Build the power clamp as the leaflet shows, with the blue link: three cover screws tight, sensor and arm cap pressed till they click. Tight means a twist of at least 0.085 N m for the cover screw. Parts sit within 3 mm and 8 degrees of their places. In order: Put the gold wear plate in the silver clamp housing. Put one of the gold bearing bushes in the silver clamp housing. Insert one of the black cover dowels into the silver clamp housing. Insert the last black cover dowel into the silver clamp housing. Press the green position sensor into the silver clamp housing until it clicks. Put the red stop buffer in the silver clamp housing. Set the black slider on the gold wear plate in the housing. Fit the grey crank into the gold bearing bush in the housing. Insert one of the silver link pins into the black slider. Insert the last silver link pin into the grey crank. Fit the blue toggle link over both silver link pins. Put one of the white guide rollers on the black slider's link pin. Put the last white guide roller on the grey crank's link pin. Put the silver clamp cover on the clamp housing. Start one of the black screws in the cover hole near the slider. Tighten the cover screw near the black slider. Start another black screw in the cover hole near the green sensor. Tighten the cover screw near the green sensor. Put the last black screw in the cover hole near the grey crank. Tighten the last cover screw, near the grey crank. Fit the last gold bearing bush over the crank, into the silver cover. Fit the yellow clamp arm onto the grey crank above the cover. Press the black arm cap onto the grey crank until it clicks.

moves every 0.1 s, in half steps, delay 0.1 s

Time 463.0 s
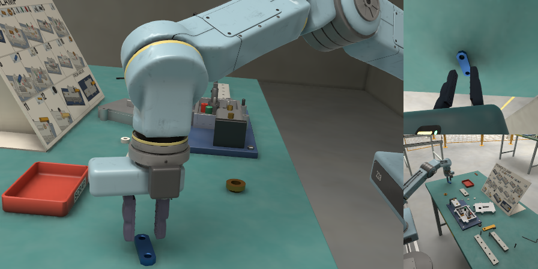C518 R493571372500600500596500528025e553504425

R500510500
R500518500500498500500
R498522501
R498518501
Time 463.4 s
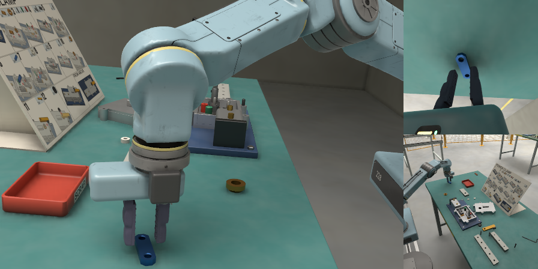C518 R493573373500600500596500528025e552505426

hold
R499504498
R499500498500500500486
R500500500
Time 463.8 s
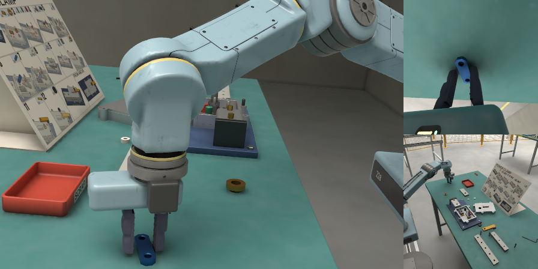C518 R493575373500600500596500529025e552506425

hold
hold
hold
hold
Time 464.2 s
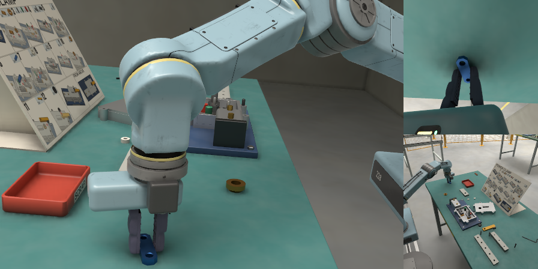C518 R493575373500600500596500529017e552506425

R500500500500500500490
hold
hold
hold
hold
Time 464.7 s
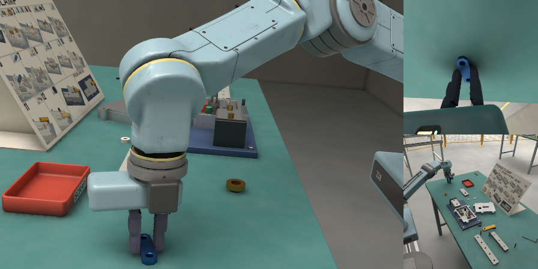C518 R493575373500600500596500529017e552506425

R500472504500502500500e499488510
R502446515500508500500
R508430544500524500500
R513434573500540500500
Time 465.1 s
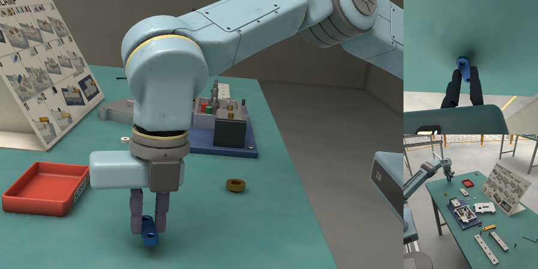C518 R493568375500600499597500524017e552503428

R516440597500552500500
R519452607500558500500
R520464612499560498500
R520472612501558497500
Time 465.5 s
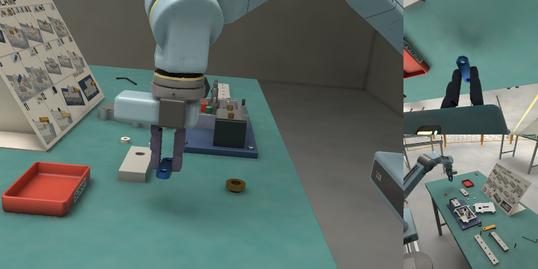C518 R497556396499600499599501484017e556483443

R520476612502560499500
R521478613500562500500
R520482616500562500500
R520484616502562499500
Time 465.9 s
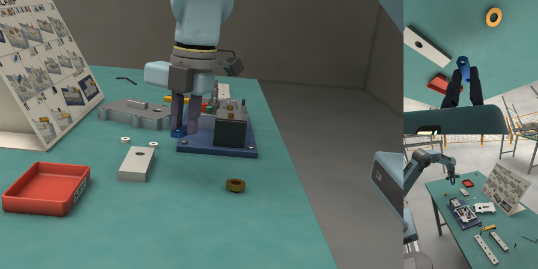C518 R502551421499600499582500442017e564469457

R521486613502560499500
R519490614500560500500
R519494614500562500500
R521494613499562498500
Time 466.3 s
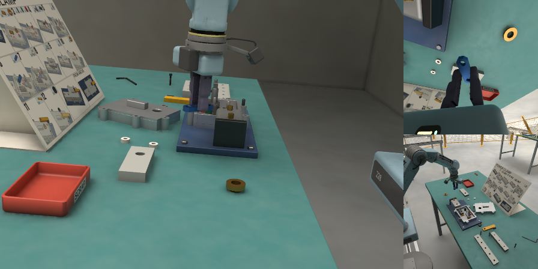C518 R506549446499600500547500412017e572460468

R522494615500562500500
R519498614502560499500
R521502613502560499500
R520506616500562500500
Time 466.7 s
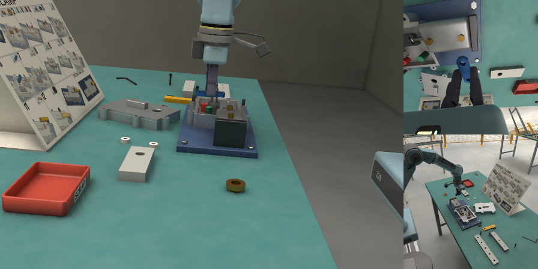C518 R511548471500600500501500400017e579455475

R521510613500560500500
R518514613500560500500
R517520604502556499500
R516528590502548499500
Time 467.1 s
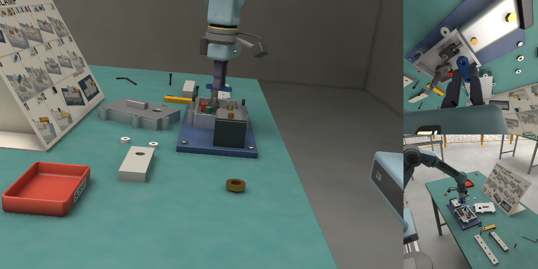C518 R515551495499600500457499410017e581454483

R510534564500534500500
R505530536500520500500
R502518515
R502506503
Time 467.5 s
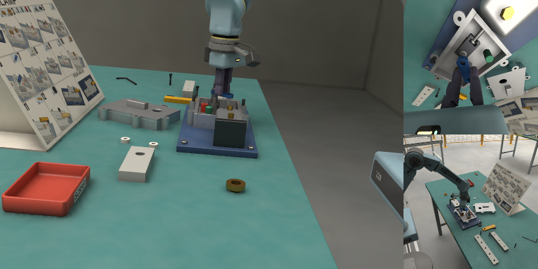C518 R517558507500600500437500422017e579457488

hold
R500498500500500500500
R500500500
R500502500
R500506500500502500500
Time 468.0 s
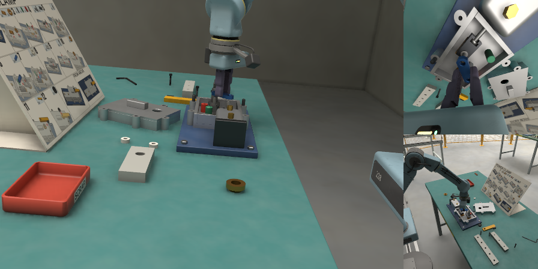C518 R518558507500600500437500422017e578457488

R500508500
R500508500
R500506500
R500506500
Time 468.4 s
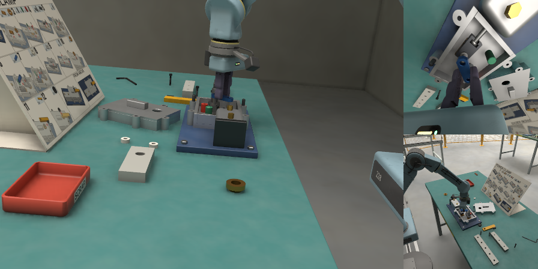C518 R517559508500600500437500423017e577458488

R500508500
R500510500
R500512500
R500512500
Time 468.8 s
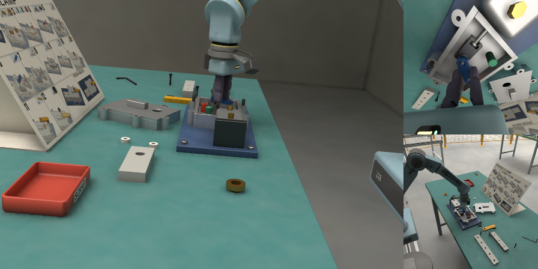C518 R517561508500600500437500423017e577458488

R500510500
R500508500
hold
hold
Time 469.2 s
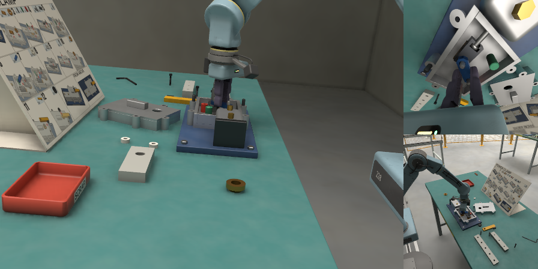C518 R517563508500600500437500423017e575459489

R500500500500502500514
R500500500500502500504
R499498498
R495478496500498500500e509492504
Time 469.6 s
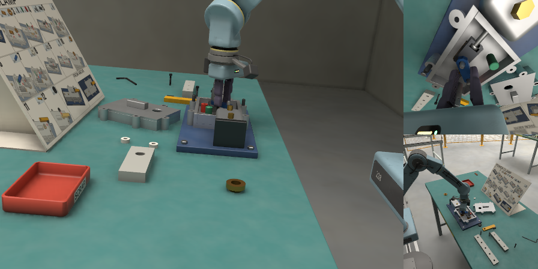C518 R517563507500600500436500423021e575459489

R486458488500496500500
R466456469500490500500
R441466447500484500504
R426480437500480500500
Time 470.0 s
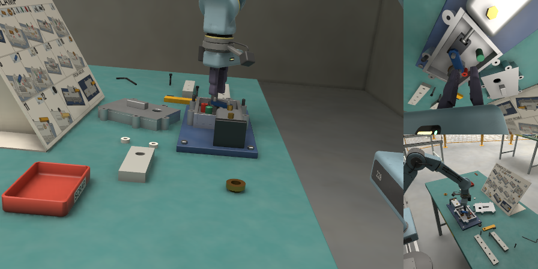C518 R512556503500600500440500420021e577458487

R423492434500478500500
R423504434500478500500
R423510434498478501500
R424518436498480501500
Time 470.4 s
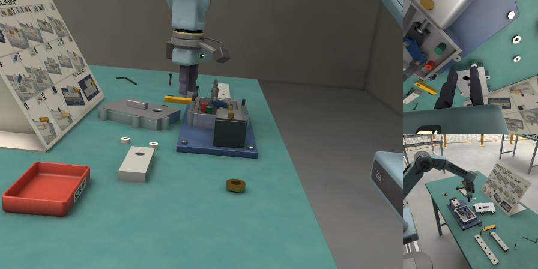C518 R495554488500600500454500411025e568465482

R424524436500480500500
R426530434500480500500
R429536440500480500500
R438544446501482502500
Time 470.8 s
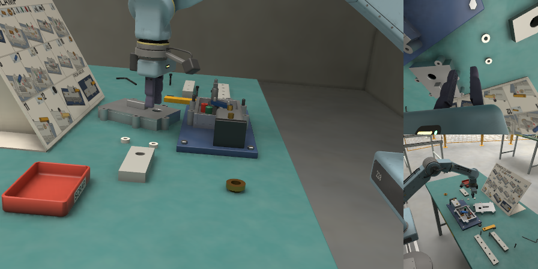C518 R479559475500600500469500405025e556478476

R447548454499486503500
R467544471498490501500
R483538487
R492520495
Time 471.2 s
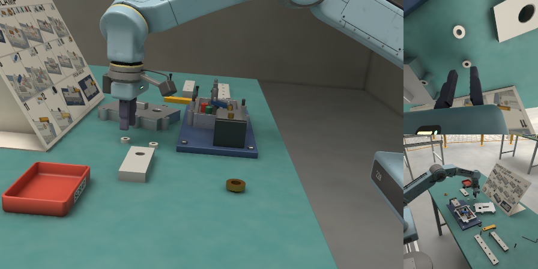C518 R469568467500600500478500403025e546493471

hold
R501500502
hold
hold
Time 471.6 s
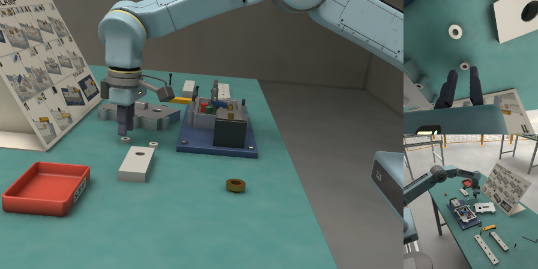C518 R469571466500600499478499403025e545495471

R500510500
R501520502
R501524502
R501518502
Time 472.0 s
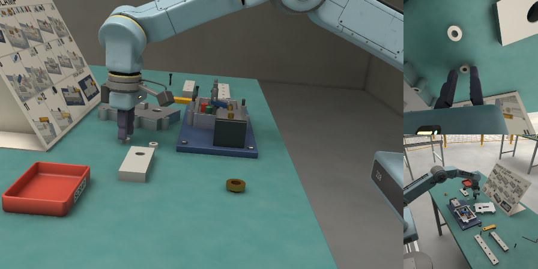C518 R469574466500600499478499403025e545496471

R501510502
hold
hold
R500500500501498502486
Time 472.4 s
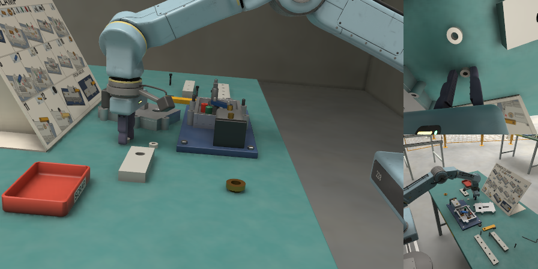C518 R469576466500600499478499403025e545497471

hold
R500500500500500500500
hold
R500500500
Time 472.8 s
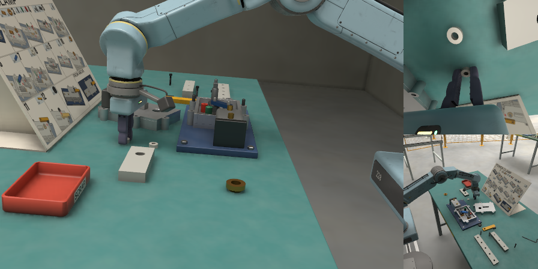C518 R469576466499600500478499402017e545496471

hold
hold
R500500500500500500490
hold
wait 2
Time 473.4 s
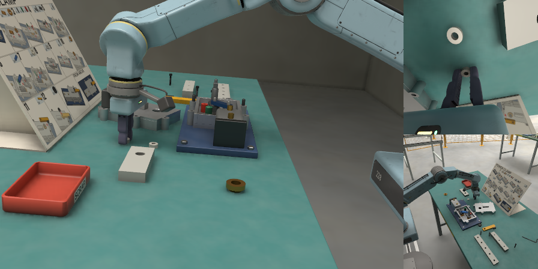C518 R469576466499600500478499402017e545496471

hold
R501476502
R509450507
R528434520
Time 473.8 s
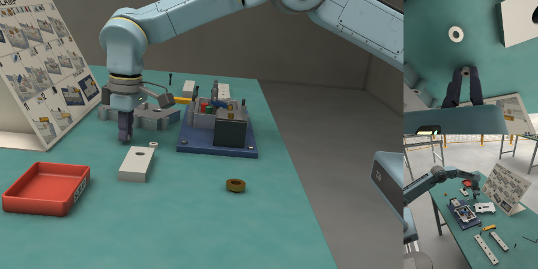C518 R469572467499600500478499402016e545495471

R552434537
R568444548
R577456555
R580468557
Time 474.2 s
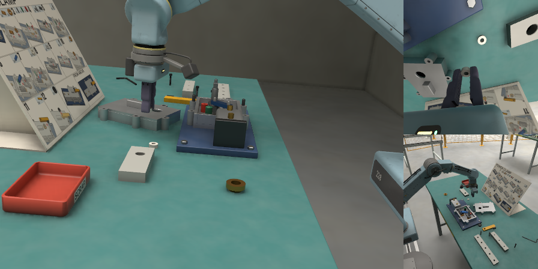C518 R481559475499600500478499402016e554480475

R581474559
R581480559
R585486561
R584492559
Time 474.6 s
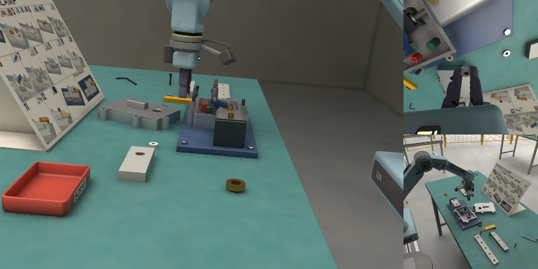C518 R499555488499600500478499402016e568465482

R581496559
R578504556
R568510548
R548518534
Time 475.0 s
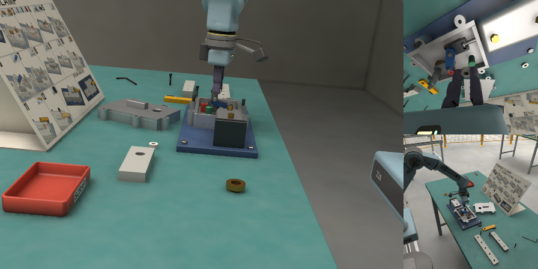C518 R517555500499600500478499402016e579456488

R528522520
R512516509
hold
R500500500
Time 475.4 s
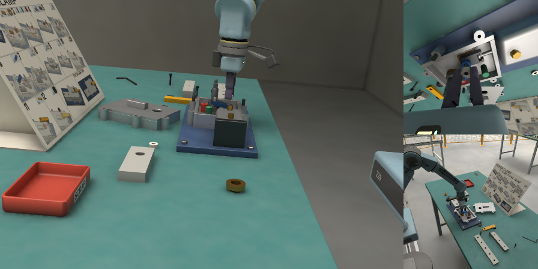C518 R522558504499600500478500402016e582455490

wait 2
R500502500
R500506500
R500508500
R500506500
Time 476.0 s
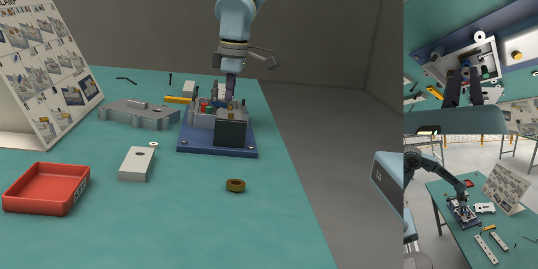C518 R522559504499600500478500402016e582455490

R500506500
R500508500
R500510500
R500510500
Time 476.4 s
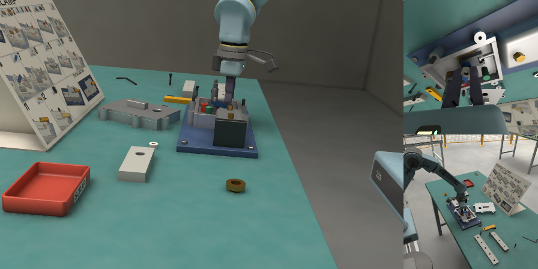C518 R522561504499600500478500402016e581455491

R500508500
hold
hold
R500502500500500500515
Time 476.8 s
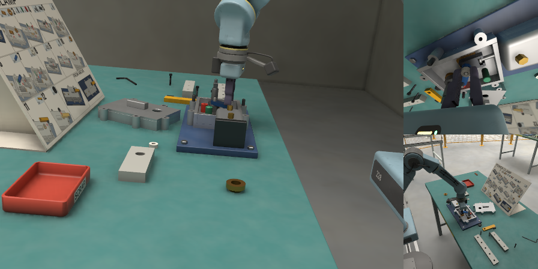C518 R522562504499600500478500402016e580456491

R500502500500500500505
hold
hold
R499496498
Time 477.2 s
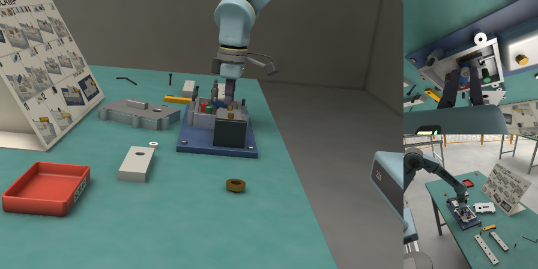C518 R522562504499600500478500402022e580456491

R492478491
R482462478500502500500
R461462454500506500500
R440472434500508500504e476512472
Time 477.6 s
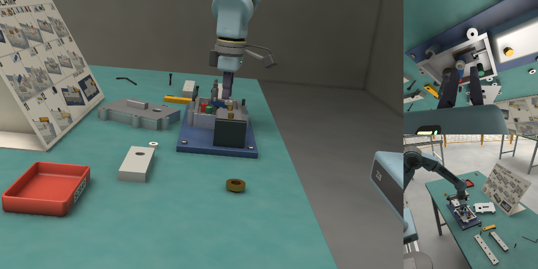C518 R520557501499600500477500403022e581455489

R426486423500508500500
R426496423500510500500
R424504419500510500500
R428514422500510500500
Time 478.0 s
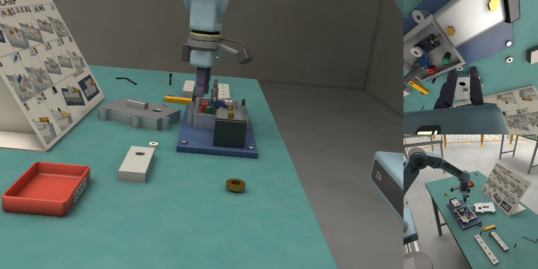C518 R504554484500600500470500405026e574459482

R429526424500510500500
R433536426500508500500
R441550435500506500500
R453558451500506500500
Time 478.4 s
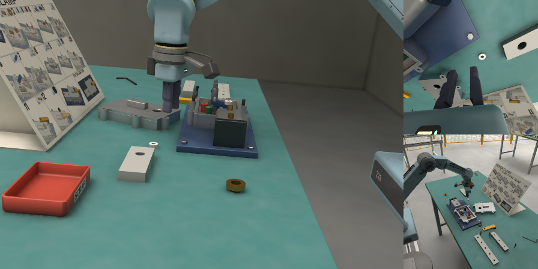C518 R489560468500600500464500407025e562470473

R470558469
R486546485499502503500
R496524498
hold
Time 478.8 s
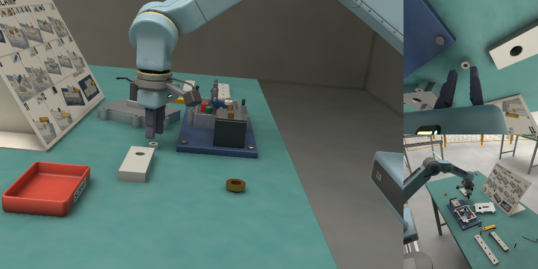C518 R483571462500600500462500408026e554480468

hold
hold
R502510499
R502520499
R501522502
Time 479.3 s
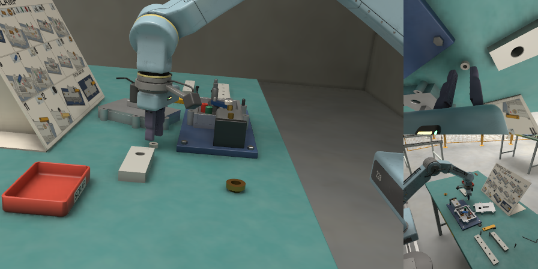C518 R483572462499600500462500408026e553481468

R499518503
R501512502
hold
hold
